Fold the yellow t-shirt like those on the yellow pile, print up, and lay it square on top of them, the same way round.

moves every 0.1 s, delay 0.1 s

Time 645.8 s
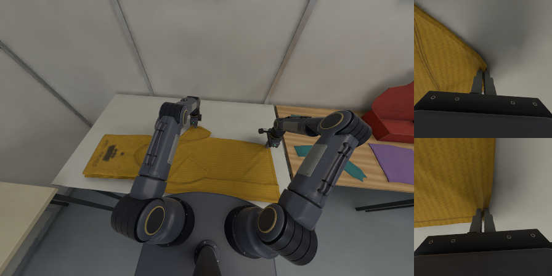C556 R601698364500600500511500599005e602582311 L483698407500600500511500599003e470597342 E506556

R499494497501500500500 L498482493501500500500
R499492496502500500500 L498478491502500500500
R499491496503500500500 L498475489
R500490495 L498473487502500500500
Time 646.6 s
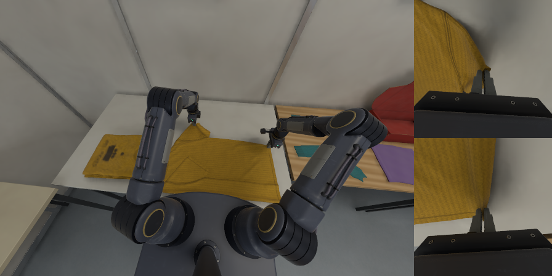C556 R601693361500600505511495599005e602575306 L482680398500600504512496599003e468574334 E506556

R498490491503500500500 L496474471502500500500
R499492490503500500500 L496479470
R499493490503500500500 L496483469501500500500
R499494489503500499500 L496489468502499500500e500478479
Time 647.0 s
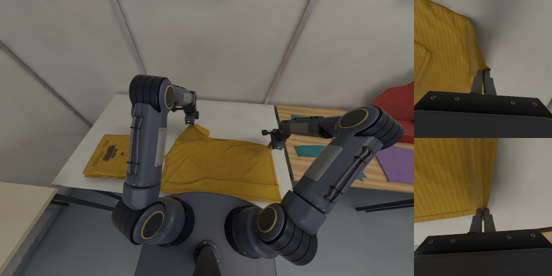C556 R601689358501599510511490599004e602569302 L480669386501600507512493599003e466559324 E506556

R499496489504500499500 L496494466502500500500e500480479
R499498488504500499500 L496496464502500500500e498482480
R499498488504500500500 L495497464502500500500e497483481
R498498487504500500500 L495498463502500500500e497483480
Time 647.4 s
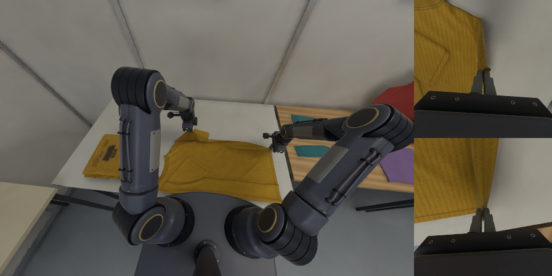C556 R600687354502599516511484598004e601565299 L479665372501599510511489599003e465549314 E506556

R498499487504500499500 L495498463e497486481
R498499488504500499500 L496500465501500499500e498488482
R499500489504500500500 L496502467502500499500e500490485
R499502488503500500500 L496508467e502494490
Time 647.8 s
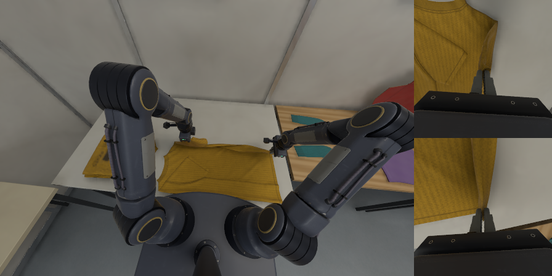C556 R600687349503598521511478597004e600561297 L477665357502599513511487598003e463542306 E506556

R499504488503500500500 L496513468501500500500e504498496
R498505489503500499500 L496519469e508503503
R499506490502500499500 L496522470501500500500e510506508
R498508490502500500500 L496525471
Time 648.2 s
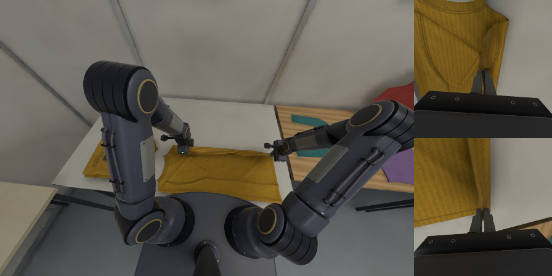C556 R599689344503597526511474596004e598560298 L475670343502599515511485598003e465541303 E506556

R499508490503500500500 L496526472501500500500
R499507490503500500500 L497524474
R499506491502500499500 L497523476502500500500
R499506492502500499500 L497521479
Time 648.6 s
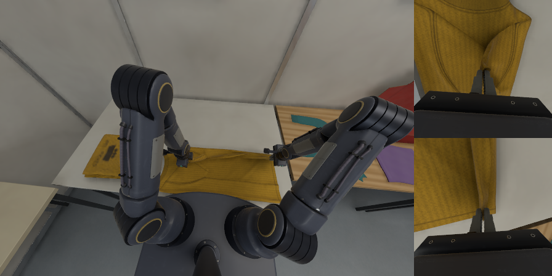C556 R599692340503596529511470595004e594561301 L474681331502599517511483598003e471546309 E506556

R499505493502500500500 L497519482501500500500
R499505494502500500500 L498517485501500499500
R500504495502500499500 L498515488501500499500
R499503496 L498511491501500500500
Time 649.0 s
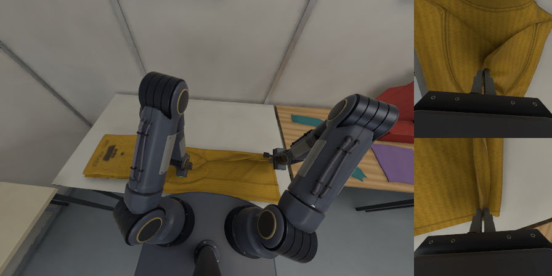C556 R599695337503595532511468594004e591562305 L472690324502598519511481598003e477555317 E506556

R499502497501500500500 L498508493501500500500
L499505495
R500501498 L499503497
R499500499
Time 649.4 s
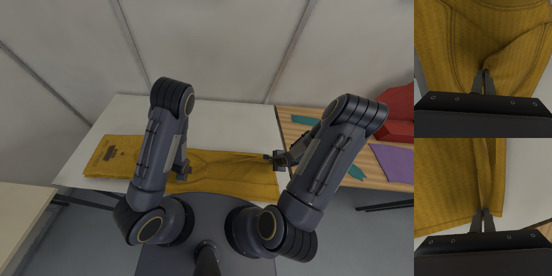C556 R599696336504594534511466594005e589563307 L472694321502598520511480597003e480560321 E506556

hold
hold
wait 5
R499499496502500500500 L499499497501500500500
R499499494504500499500 L499499495502500500500
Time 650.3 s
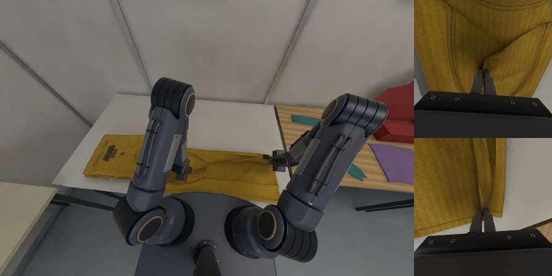C556 R599696336504594534511466594005e589563307 L472695321502598520511480597003e480561321 E506556

R499499493505500499500 L499499494502500500500
R499498494505500499500 L499499495
R500499496 L499499496501500500500
hold
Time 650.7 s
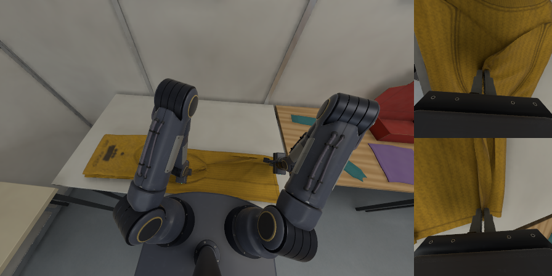C556 R599696334505592540510460591005e587564309 L472694319502598522511478597003e482561321 E506556

hold
hold
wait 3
R499499498501500500524 L500500498500500500525
R499498496 L500499497499500500500
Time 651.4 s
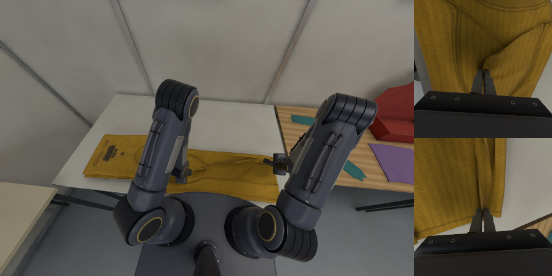C556 R599696334505592540510460591005e587565310 L472694319502597523511477597003e483562321 E506556

R499498492 L499499494498500500500
R498497490 L498498492498500500500
R498497489 L498498491497501500500
R498497490 L499498492497501500500
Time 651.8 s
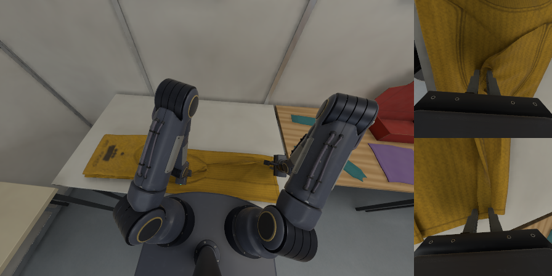C556 R598695331505591541510459591028e587564309 L471694317502598521511479597021e482561320 E506556

R499497492 L499498493498500500500
R499498495
hold
L500500499
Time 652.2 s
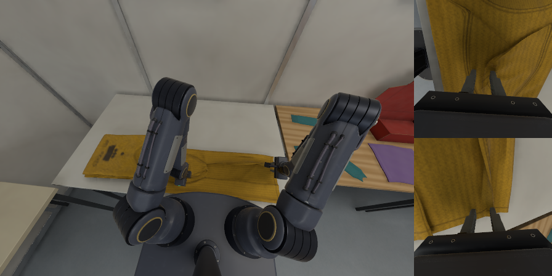C556 R598695328505591541510459591029e587563309 L471693314502598518511482598028e481560320 E506556

hold
hold
hold
hold
R499496499499500501522 L499497499499500500522
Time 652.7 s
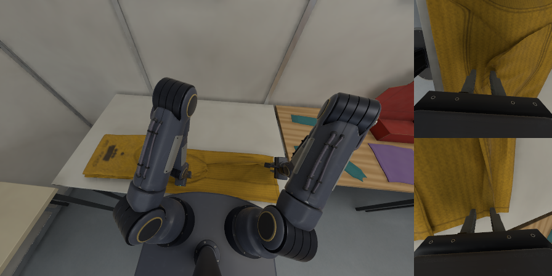C556 R598695328505591541510459591029e587563309 L471693314502598518511482598028e482560320 E506556

R499492498497500501500 L498492499498500500500
R499485496495500501500 L498485500496500500500
R499479495492500501500 L498479499495500501500
R498475495490500501500 L497475499494500501500
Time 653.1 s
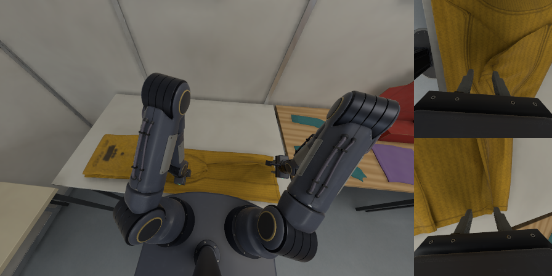C556 R598690327503594535511465593050e588559304 L471689314502599513511487598046e478555317 E506556

R500474495490500501500 L498474498494500501500
R501473496490500500500 L498474500494500501500
R502473495490500500500 L498475499494500501500
R499479496492500501500 L497481500495499500500
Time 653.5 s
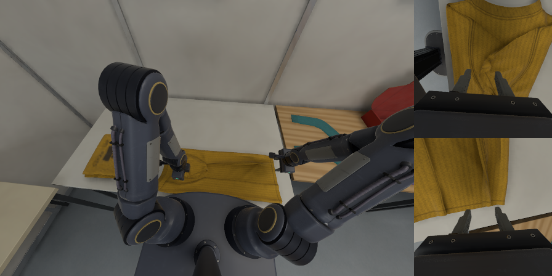C556 R598679325503598521511479597051e597550284 L470677314500600504512496599050e469542304 E506556

R497487497495499501500 L498488500496499500500
R497494499 L499494500
R499498499499500501500
hold
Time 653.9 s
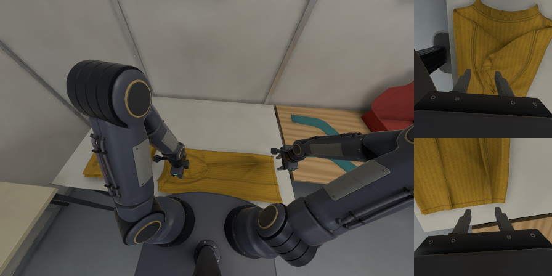C556 R598674324501599514511486598051e600548276 L470673314500600499511501599050e463538298 E506556

L499500499
R499499499
hold
B499499500
B494491500
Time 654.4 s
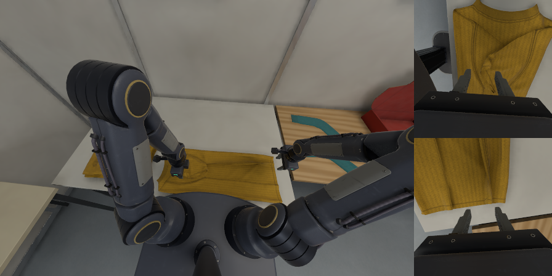C556 R598674324501599514511486598051e601549276 L470673314500600499511501599050e463538298 E506556

B485479500
B477468500
B471460500
B471459499
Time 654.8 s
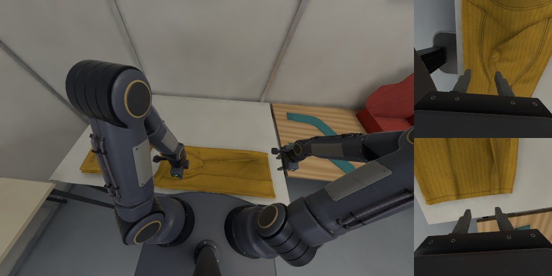C556 R598674324501599514511486598051e599548277 L470673314500600499511501599050e462538299 E506556

B475465499
B483476500
B492489500
hold
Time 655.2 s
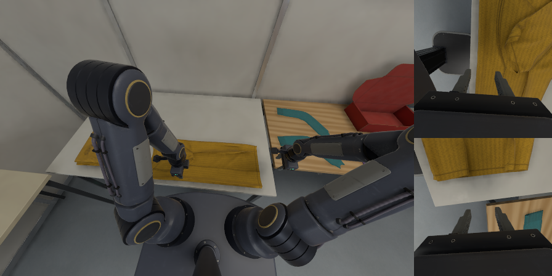C556 R597674325500599514511486598051e599549278 L469673315500600500511500599050e461538300 E506556

hold
hold
hold
hold
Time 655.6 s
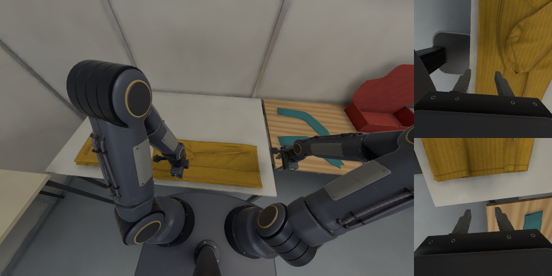C556 R598674324501599514511486598051e601549276 L470673314500600499511501599050e463538298 E506556

hold
hold
R499499499500501499487 L500500500500501500487
L502499502
R498499498500502500500 L505499505501502500500
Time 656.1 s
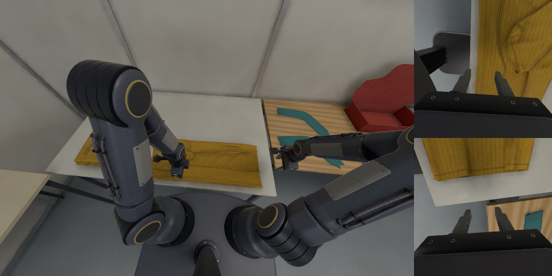C556 R598674324501599514512486598051e600548276 L470673314500600499511501599050e463538298 E506556

R497499497500504500500 L508499507501504500500
R496499496499507501500 L512499512500506500500
R495500495499509501500 L515498516500507499500
R494500493499511501500 L520498520500509499500
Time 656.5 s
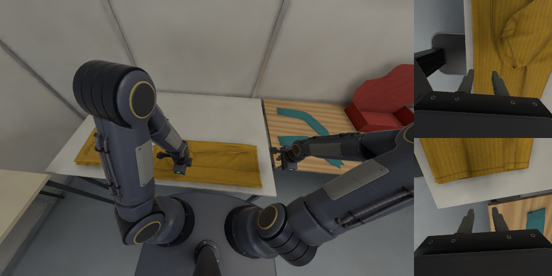C556 R597674323502599513518487598038e599548277 L474672318500600500517500599037e465538299 E506556

R492499492499512502500 L523499522500511500500
R492499492499514502500 L528499525500512500500
R492500492499516502500 L530498526500513500500
R491500492499516502500 L531498526500514500500
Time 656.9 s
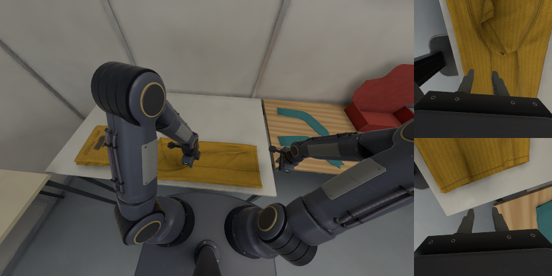C556 R594674321501599511536489593038e597546277 L484672328500600500532500595037e469541302 E506556

R491500492499515501500 L532499524501514499500
R491501492499515501500 L533499523501514499500
R490501492499516502500 L533499522500515500500
R490500492499516502500 L533499520500515500500e516513510
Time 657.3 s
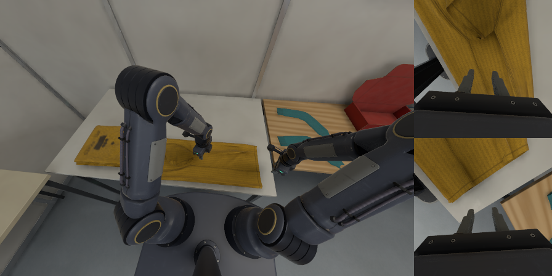C556 R590675318501600510557491582038e593545279 L499672339500600500551500586037e474545307 E506556

R490500492498515501500 L534500518500515500500e517513509
R490501492498515501500 L535500515500515499500e516514509
R490501493499515501500 L534500514501515499500e514514510
R490501493499515501500 L534500513501515500500e514515509
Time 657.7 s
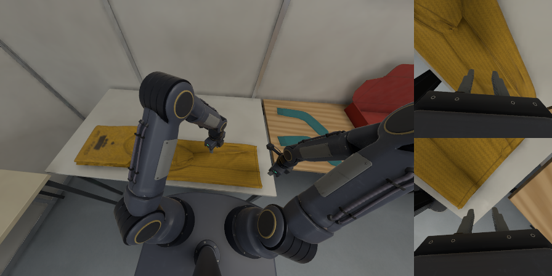C556 R586675314501600507575495566038e590544281 L514672347500600499570501572037e481551311 E506556

R490502493499515501500 L535501513500515500500e516518510
R490503493499515501500 L536503512500516499500e517520510
R490503493499515501500 L537504511500516499500
R490503493499515501500 L537505510501516500500
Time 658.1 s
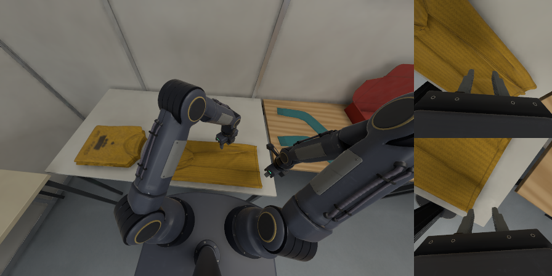C556 R582676312501600505588497547038e586543284 L530672352500600500584500554037e488559315 E506556

R490504494499515501500 L537506510501516500500
R489505494498515501500 L538507509500516499500
R489505494498515501500 L539508508500516499500
R490506494499514500500 L539509507501516499500
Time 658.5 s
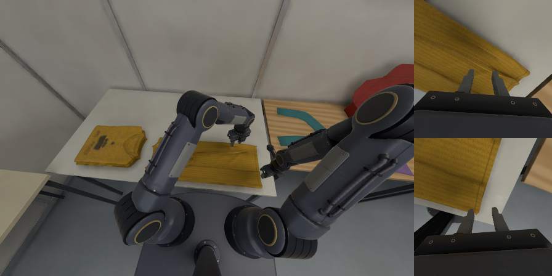C556 R578678310500600503596499526038e581544288 L546675357500600500595500532037e496570319 E506556

R490506494499514500500 L538510505501516500500
R490505494499513500500 L535509503500515500500
R491505495499512500500 L534508502500514499500
R492504496499510500500 L530507502500512499500
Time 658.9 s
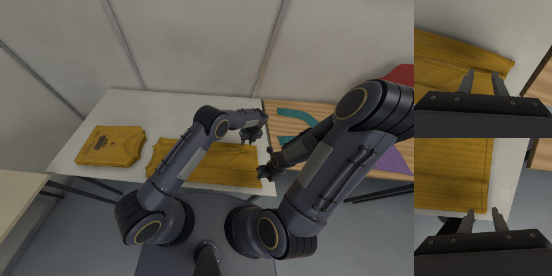C556 R574681307500600501600499505038e575545294 L563680359499600500600501508037e506585320 E506556

R493504497499508500500 L524507501501510500500
R494503497500506500500 L518505500501508499500
R495502498500505500500 L513503499500505499500
R497501498500503500500 L508501499500503500500
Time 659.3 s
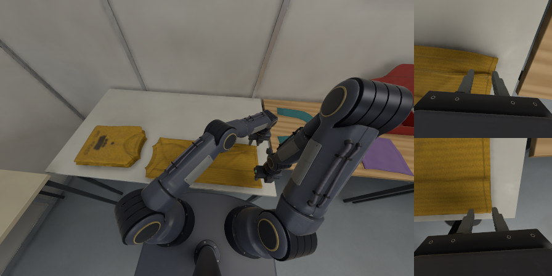C556 R572683306500600500600500492038e572546298 L574683360500600500600500492037e513598318 E506556

R498500499500502500500 L504501499500502500500
hold
hold
hold
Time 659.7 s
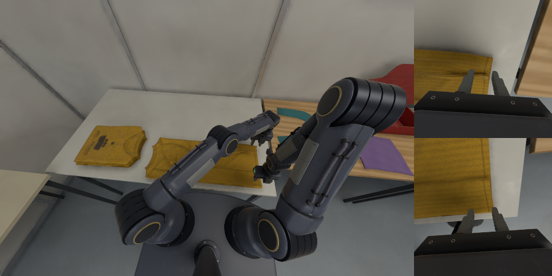C556 R571683306500600500599500488038e571547298 L577684360500600500599500489037e515604317 E506556

R500502499 L499501499
R500505499 L499505499
R500509499 L498509500
R500513499 L498512500
